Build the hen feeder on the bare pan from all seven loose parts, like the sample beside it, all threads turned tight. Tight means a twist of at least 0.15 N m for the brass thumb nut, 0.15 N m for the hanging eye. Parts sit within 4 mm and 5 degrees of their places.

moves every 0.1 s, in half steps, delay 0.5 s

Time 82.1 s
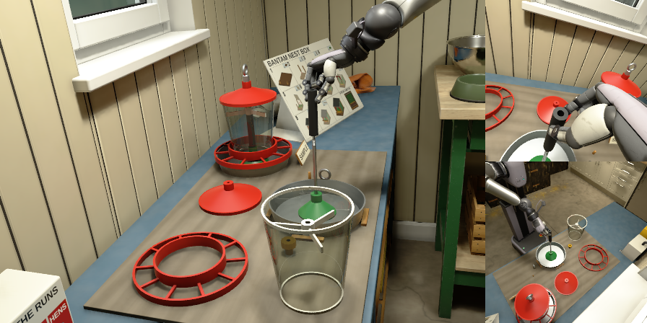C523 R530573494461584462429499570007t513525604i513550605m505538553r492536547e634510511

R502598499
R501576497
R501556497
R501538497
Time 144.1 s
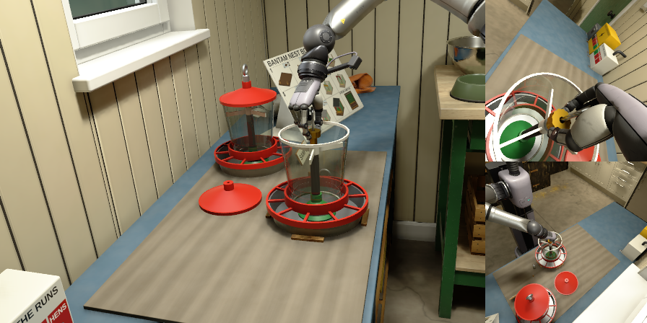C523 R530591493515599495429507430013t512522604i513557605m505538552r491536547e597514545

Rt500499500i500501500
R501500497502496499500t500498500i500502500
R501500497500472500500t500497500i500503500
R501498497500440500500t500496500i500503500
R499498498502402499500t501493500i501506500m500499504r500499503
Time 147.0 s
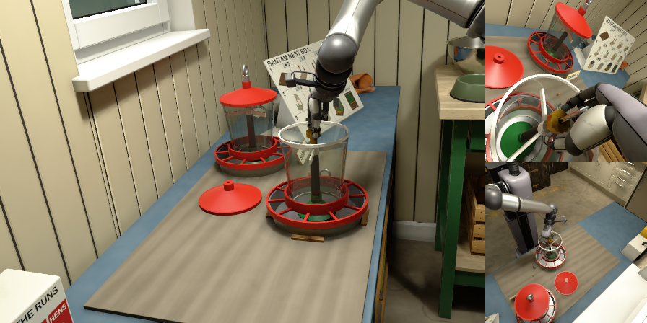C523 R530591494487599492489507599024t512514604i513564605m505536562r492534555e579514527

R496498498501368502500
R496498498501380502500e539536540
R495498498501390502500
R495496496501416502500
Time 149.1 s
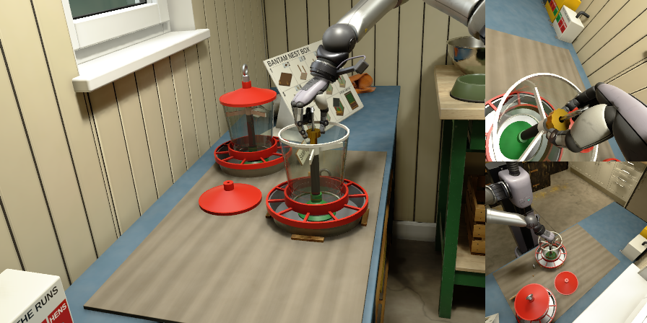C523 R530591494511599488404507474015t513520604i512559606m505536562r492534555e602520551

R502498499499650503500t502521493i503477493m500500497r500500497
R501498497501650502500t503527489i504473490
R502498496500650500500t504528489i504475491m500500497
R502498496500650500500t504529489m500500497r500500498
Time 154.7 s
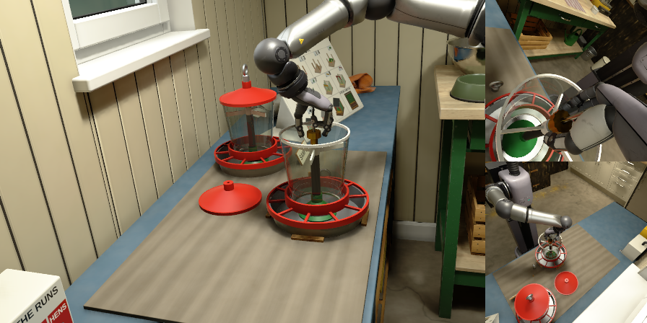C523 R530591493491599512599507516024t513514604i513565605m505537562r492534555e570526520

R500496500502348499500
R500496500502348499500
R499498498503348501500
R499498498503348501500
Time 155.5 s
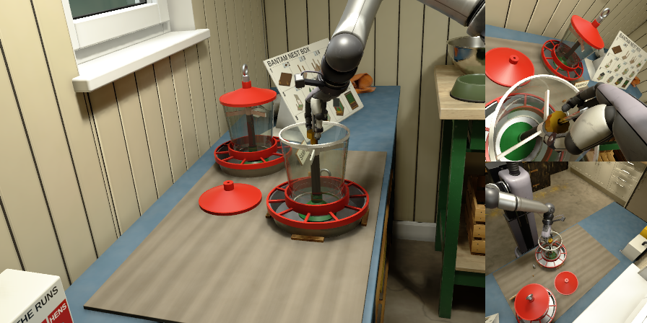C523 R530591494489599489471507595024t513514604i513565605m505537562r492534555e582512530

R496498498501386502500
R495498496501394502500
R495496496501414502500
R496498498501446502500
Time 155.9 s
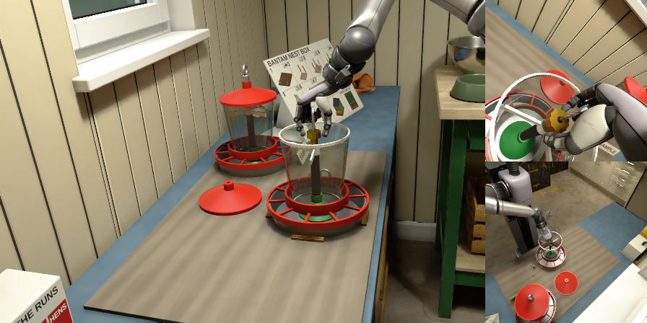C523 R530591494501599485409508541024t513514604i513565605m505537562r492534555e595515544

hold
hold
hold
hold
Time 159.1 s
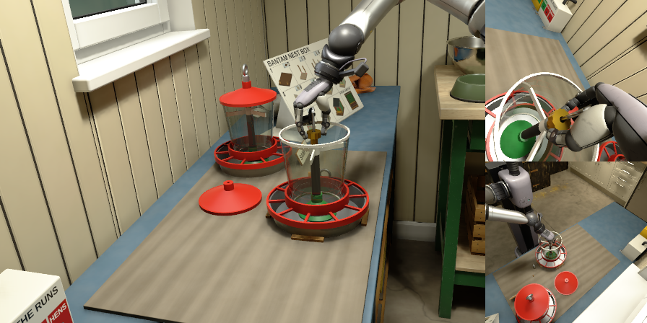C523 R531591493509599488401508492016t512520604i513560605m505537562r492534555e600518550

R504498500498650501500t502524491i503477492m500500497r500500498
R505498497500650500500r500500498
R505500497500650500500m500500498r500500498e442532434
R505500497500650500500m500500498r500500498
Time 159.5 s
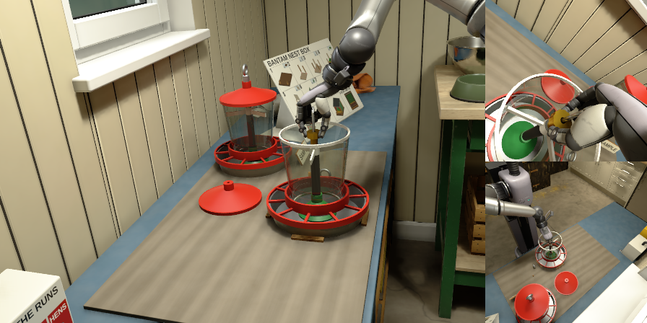C523 R530592493498599485421508561012t513523604i512558604m505537559r492534553e591514541

R505500497500650500500
R504500495500650500500
R503500494498648501500t501525491m500501498r500501499
R503500494498648501500
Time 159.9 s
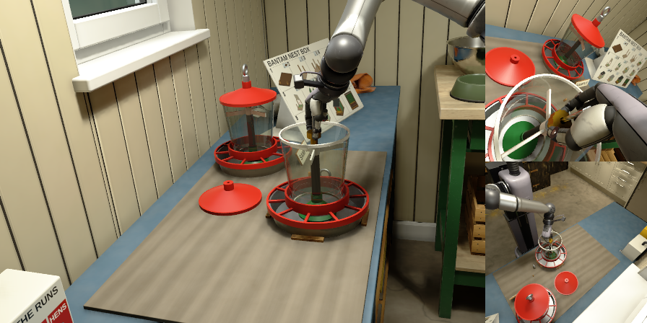C523 R530591493487599492493508599012t513522604i512557604m506537556r492534550e579514527

R502500495498648501500
R501500493498648501500
R499500494498650501500r500501499e514526549
R497500495498650501500
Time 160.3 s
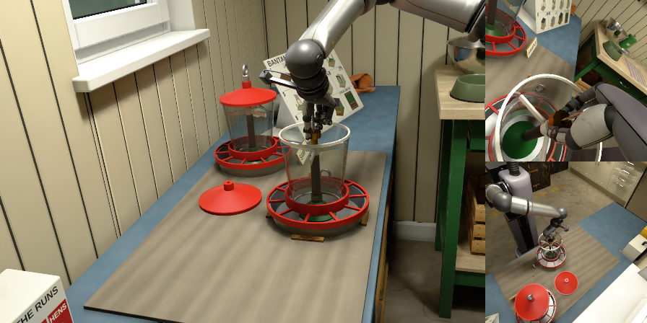C523 R530591493485599505570507571012t514522604i512557605m506537554r492534549e572520519

R497500495498650501500
R495500496498650501500e555500584
R496500498499650503500e568498592
R496500498499650503500
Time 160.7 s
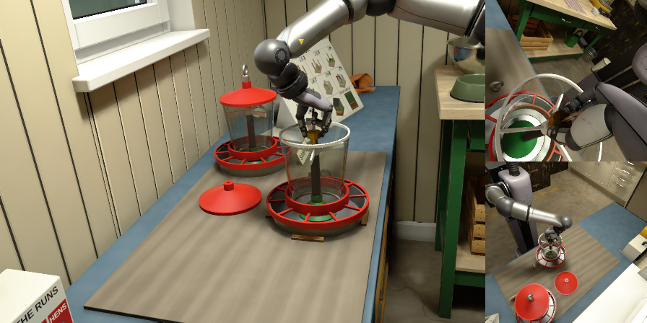C523 R530591493494599515600507496013t514522604i512557605m506538552r492535548e570525520

R495498498499650503500t500524491
R496498500498650504500
R496498500498644504500
R497498499498628504500
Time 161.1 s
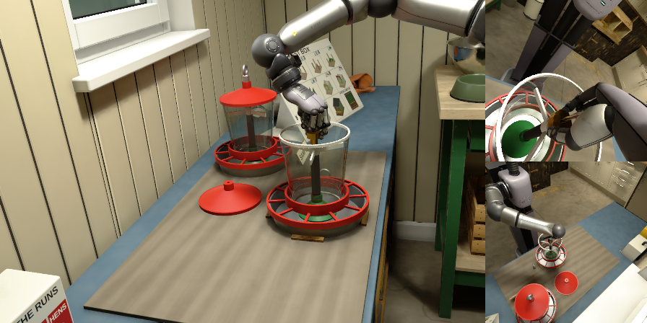C523 R531591493507599515563507423013t514522604i512557605m506538552r492536547e575527531

R498498501497600502500
R498498501498562504500
R498498501499530503500
hold
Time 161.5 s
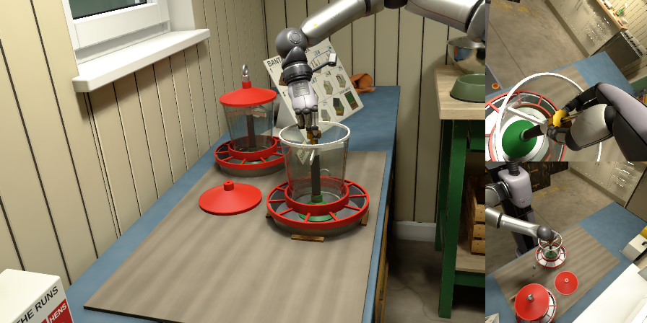C523 R531592493516599506485509402013t514522604i512557605m506538552r492536547e588524543

hold
hold
R497500499t500521492i504480493
Rt500509498i502491498
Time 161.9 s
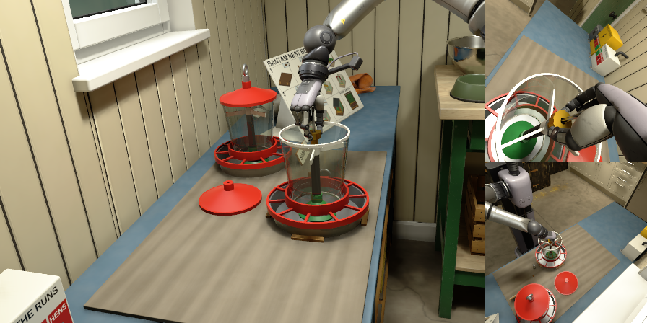C523 R531592493516599495430508429013t513522604i512557605m506538552r492536547e597513544

Rt500499500i500501500
R499500498501494502500t500498500i498502500
R499500498501470502500t500497500i499503500
R499500498503438501500t500497500i499504500
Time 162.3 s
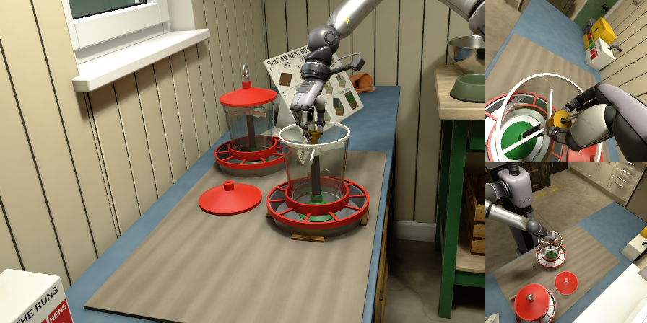C523 R531592493515599494427507433013t513523604i512557605m506538552r492536547e597512544

R499500498502404499500t500493500i500506500m500499504r500499503
R499498498502378499500i500503500m500498506r500498505
R500498496502364499500t500496500m500499507r500498505
R502498495500358500500t500499500m500500506r500499505
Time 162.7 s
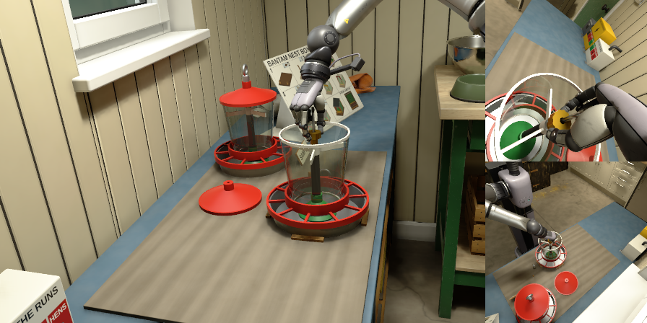C523 R530592493515599495428507431016t513520604i513559605m506538552r492536547e597512544

R503498494500356500500r500500504
R504498495501356497500i500501500m500500503
R504498495501354497500
R504498495503354498500
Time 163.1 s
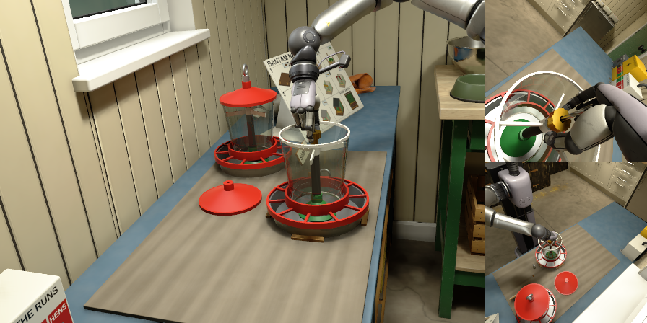C523 R530592493516599504472508404024t513514604i512564605m506536557r492534550e592522546

R504498495502356499500
R506498499502356499500
R506498499502356499500e482474448
R506496499502356499500e492454454
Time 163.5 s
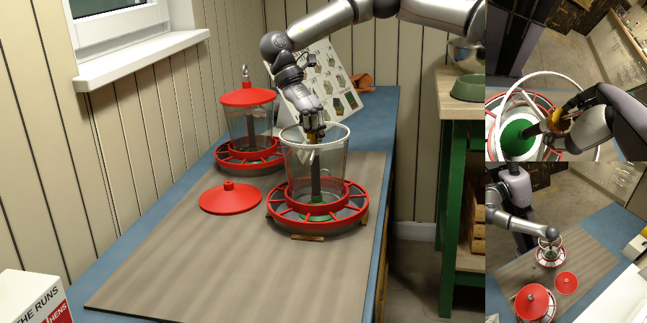C523 R530592493508599513550507414024t513513604i512564605m506536562r492534555e579529537

R504496500502356499500e502438460
R504496500502356499500
R505498502502356499500
R504498502502356499500
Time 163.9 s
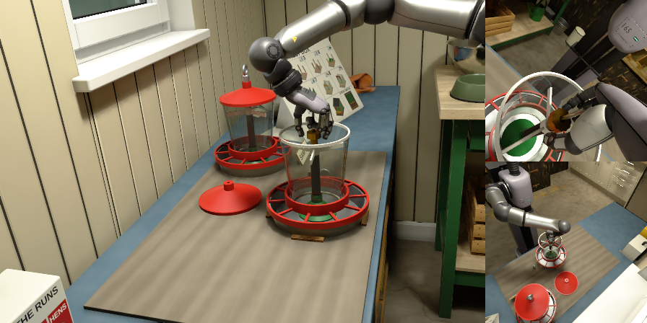C523 R530592493496599515597507478025t513513604i512565605m506536562r492534555e571530525

R502498503502356499500
R501498502502356499500
R500498500503356501500
R500498500503356501500
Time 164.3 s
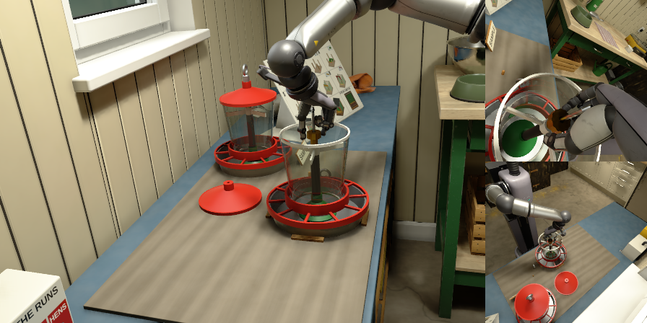C523 R530591493486599507583507555025t513513604i512565605m506536562r492534555e571522518

R500496500503356501500
R500496500502356499500
R499498498502356499500
R499498498502358499500
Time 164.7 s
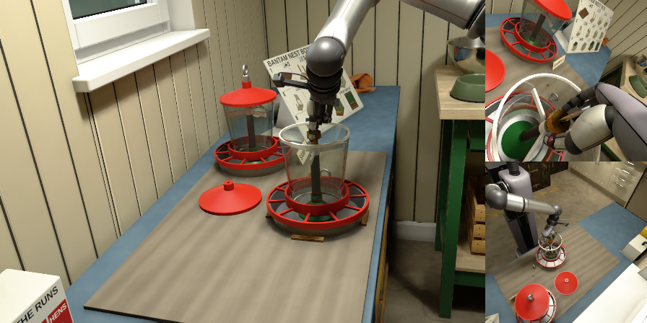C523 R531592493485599495517507598025t513513604i512565605m506536562r492534555e576515522

R499498498503372501500
R499496498501392502500
R498498497501428502500
Re517514518
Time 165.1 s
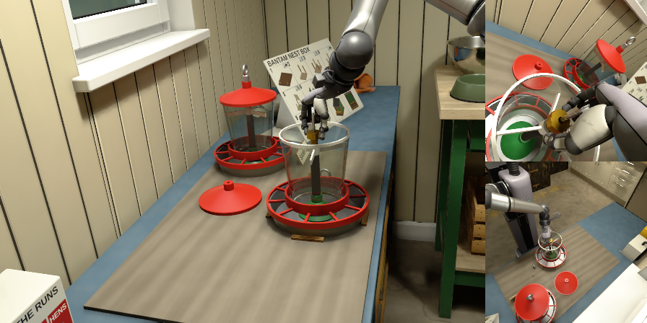C523 R530591493493599486440507580025t513514604i512565605m506536562r492534555e586512534

R498498497501486502500
hold
hold
hold
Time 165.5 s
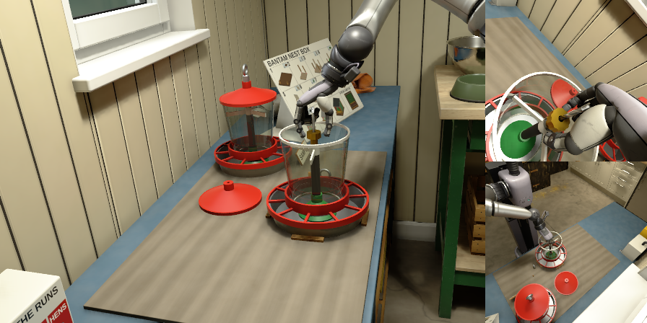C523 R531591493504599485403508522025t513514604i512565605m506536562r492534555e597515546

R501500497t500505500i501496500
R501502497
Rt500505500i500496500
R502502499500504500500t500504500i500496500
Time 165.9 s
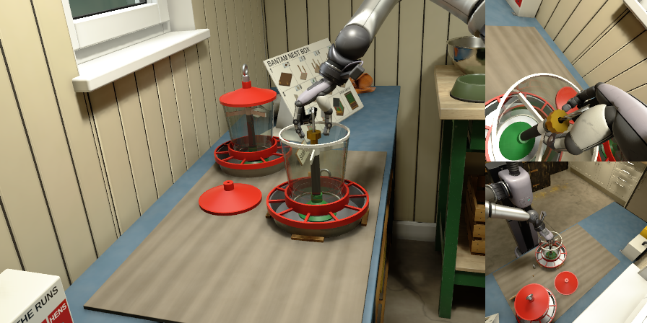C523 R530591493505599486401507512025t513514604i512565605m506536562r492534555e599516548

R502500499500526500500t500504500i500496500
R503500498500552500500t500504500i500496500
R502500496499582498500t500504500i500501500
R502500496500604500500t499500500i499500500
R502500496500616500500t501516495i502483495m500500499r500500499
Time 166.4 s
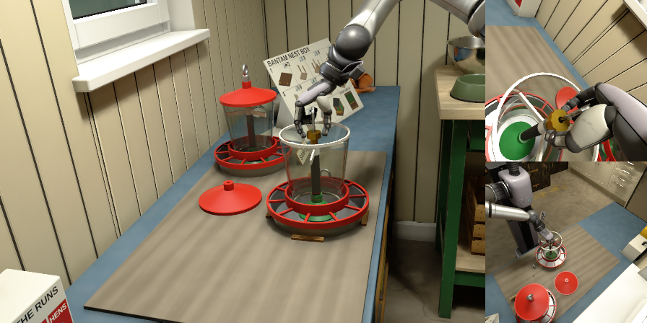C523 R530591493505599485401507512019t513518604i513561605m506536562r492534555e599516548

R502500496501622502500t504531486i505467486m500500497r500500498
R502500496498624501500t507542476i508459475
R502500496498622501500i508460477m500500497r500500498e437506430
R502500496498610501500i507460476m500500497r500500498
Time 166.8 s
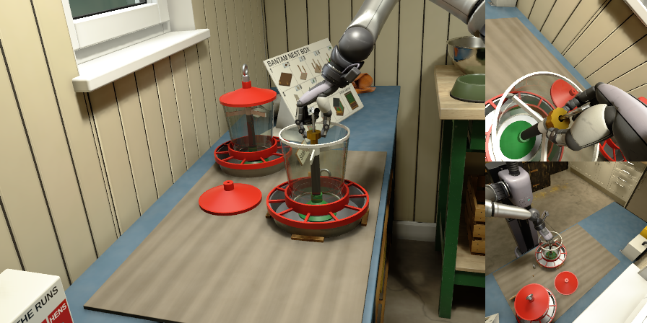C523 R531592494502599485406507534014t513521605i513559605m506536562r492534555e596515545

R502500496500592500500t508541476r500500498
R502500499500560500500m500500497r500500498
R502500499500532500500
Rm500500497r500500498
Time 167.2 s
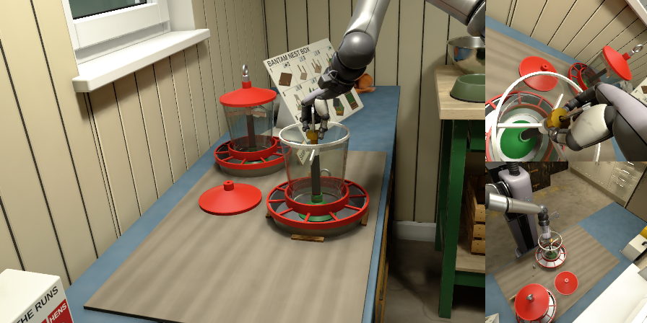C523 R531592493492599487448507585011t512523604i514557605m506536560r492534554e586512534

hold
hold
R502500499500526500500t509541476m500501499r500501498
R502500499500552500500
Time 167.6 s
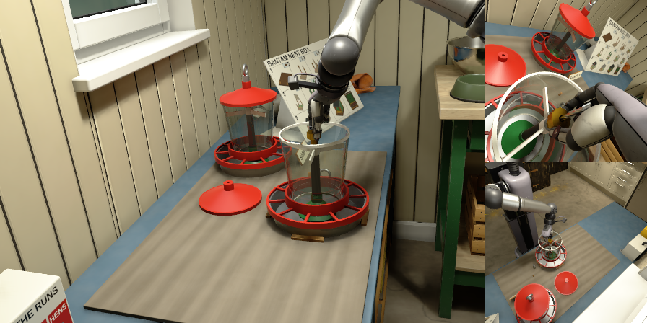C523 R531592493486599493500507600011t511524604i514557605m506536557r492534551e578514525

R501500497500574500500
R501500497500576500500
R500500500500556500500m500501499r500501499
R500500500500532500500
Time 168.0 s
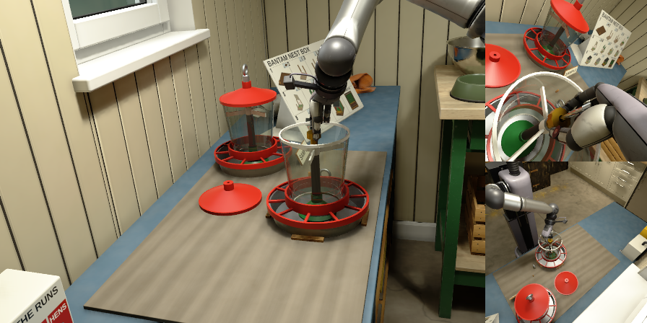C523 R531592493486599494505507600011t511524604i514557605m506536554r492534549e578514525

hold
hold
hold
R501500502500516500500
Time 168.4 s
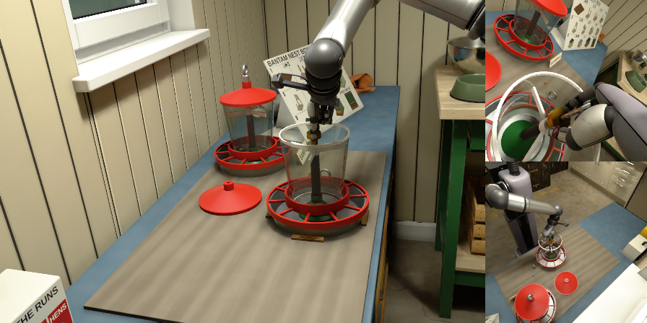C523 R531592493485599499537507593011t512524604i514557605m506537553r492535548e575516521

R500500500498534501500
R500500500498548501500
R502500499500552500500t510541475
R502500499500538500500
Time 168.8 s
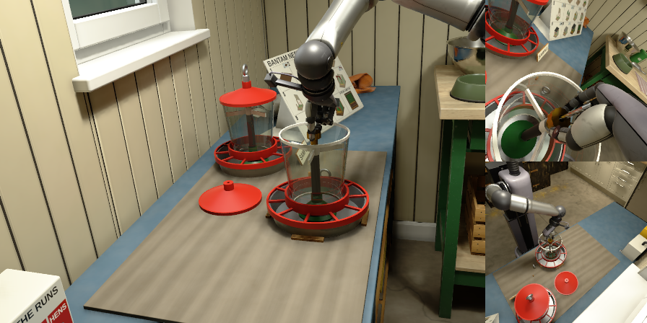C523 R531592492485599501549506587012t511524604i514557605m506538552r492536547e573517519

R503500501500522500500
hold
hold
hold
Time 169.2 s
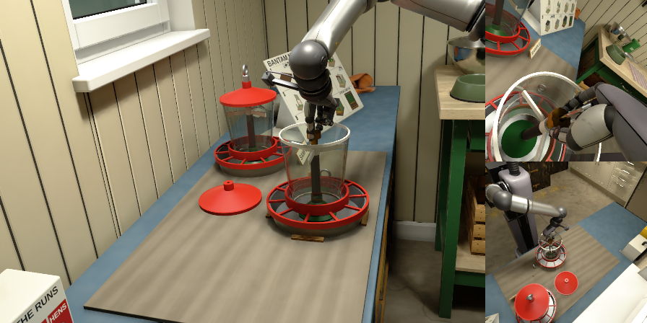C523 R531592492485599503561507579012t511524604i514557605m506538552r492536547e573518519

R501500502500518500500
R501500502500534500500
R500500500500550500500
R500500500498552501500t511541475i507461477
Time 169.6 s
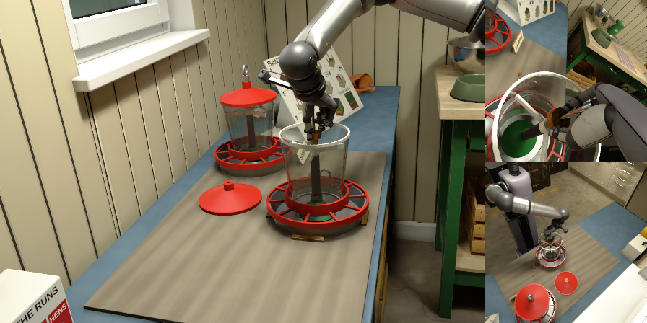C523 R531592492486599506573507568012t512524604i514557605m506538552r492536547e572519518

R503500501500538500500
R503500501
R503500501500508500500
hold
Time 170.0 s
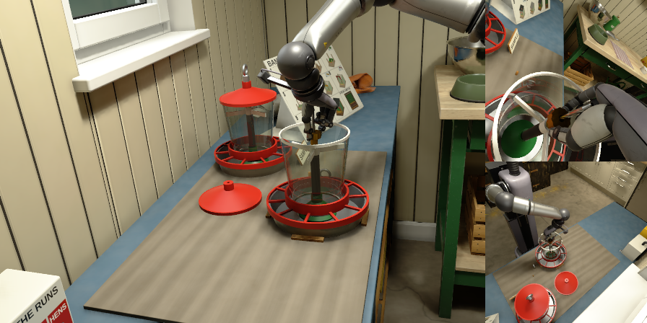C523 R531592492486599507578506562012t511524604i514557605m506538552r492536547e571520517

hold
R503500501500512500500
R503500501500524500500
R501500502500534500500
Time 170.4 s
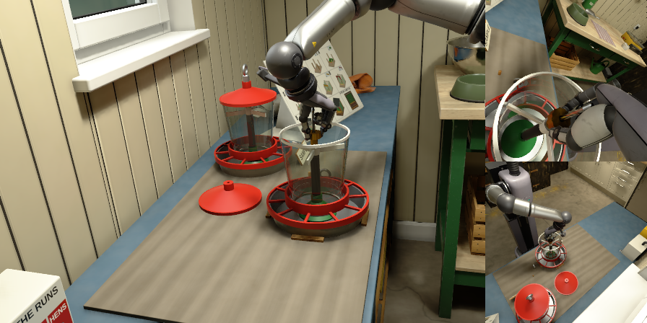C523 R531592492488599510590506543012t511524604i514557605m506538552r492536547e570522517

R501500502499534503500
R503500501499526503500t511541474i508461477
hold
R503500501500506500500
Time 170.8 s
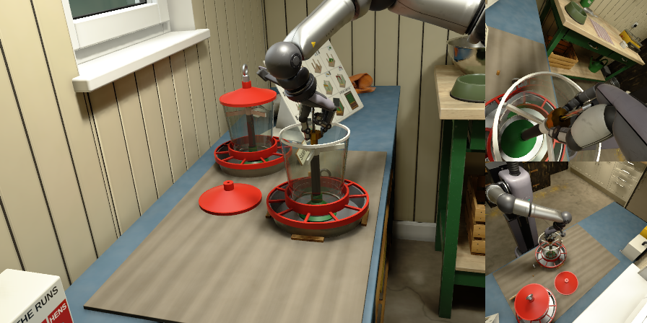C523 R531592492489599510591506541012t512523604i513557605m506538552r492536547e570522517

hold
hold
hold
Rt507524491i503478492
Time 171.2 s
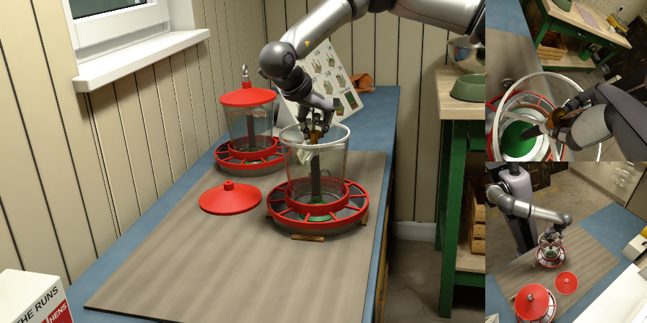C523 R530592492490599512597507524012t511523604i513557605m506538552r492536547e570523517

Rt500501500i500499500
Rt500499500i500502500
Rt500498500i500503500
Rt501498499i500504500
Rt502492499i500507500m500499502r500499502
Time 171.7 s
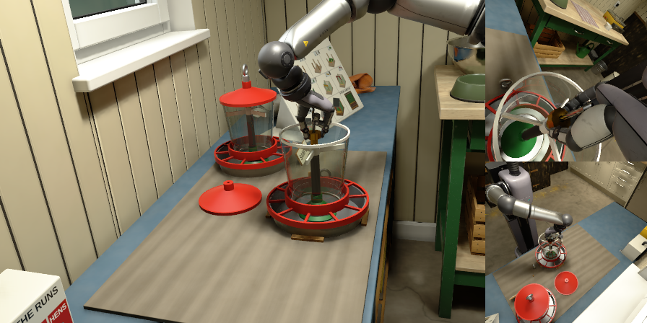C523 R530592492491599512597506522012t511523604i513557605m506538552r492536547e570523517

Rt502493500m500499506r500499504
Rt502495501i500502501m500498506r500498506
Rt501499501m500499506r500499505
Rt500501500i499498500m500500505r500499504
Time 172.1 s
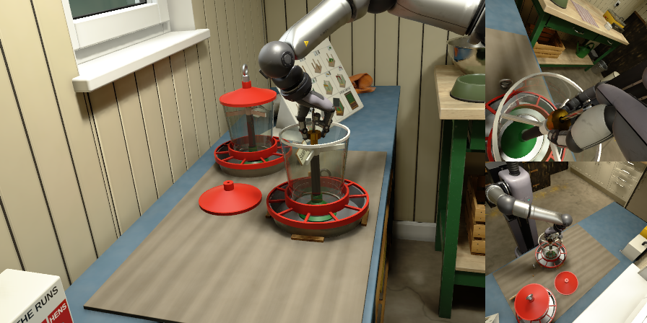C523 R531592492491599512597507522017t510520604i513560605m506538552r492536547e570523518

Rt500502500r500500503
hold
hold
R502498499500472500500t500499500i500501500
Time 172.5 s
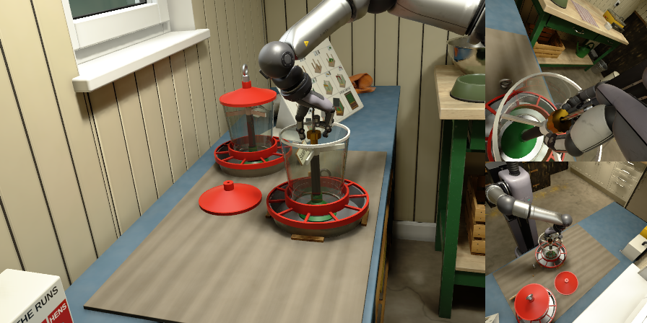C523 R531592493491599512597507522025t512513604i513565605m506537558r492534552e570523518

R503498501500440500500
R503496501500402500500
R503496501501378502500
R503494501503362501500
R503494501503358501500
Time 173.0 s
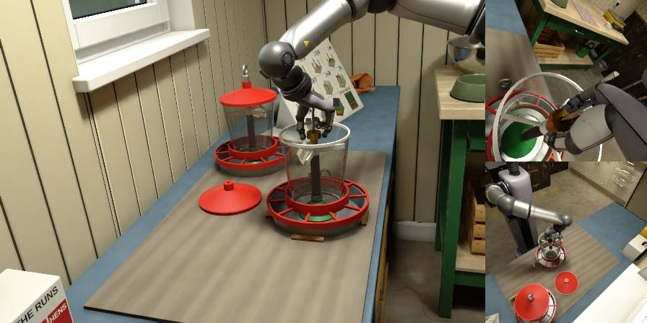C523 R531592493491599512597507522023t513515604i512563605m506537562r492534555e570523518

R503494501502356499500
R501496502502356499500
R501496502502356499500e555482572
R500498500502358499500
